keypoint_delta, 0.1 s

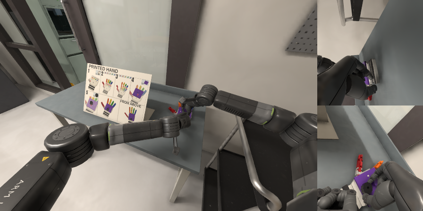R 171 434 475, 0 100 0, -24 0 97, 15, tips 14 25 124, 16 65 125, 7 45 63, -10 42 56, -22 41 51. L 120 446 408, -16 69 70, -97 1 -23, 5, tips 15 -32 125, 15 -61 125, 6 -44 74, -10 -40 66, -21 -40 60. Base. Head -14 32. Camera 470, 2 62 78, 100 -3 0

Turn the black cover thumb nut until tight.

R498500500511501498493501501t500499500i501501500m500500500r500499500l500500500 L500503501494502496503502499t501500500i500499501m500500500r500500500l500500500 B500500500
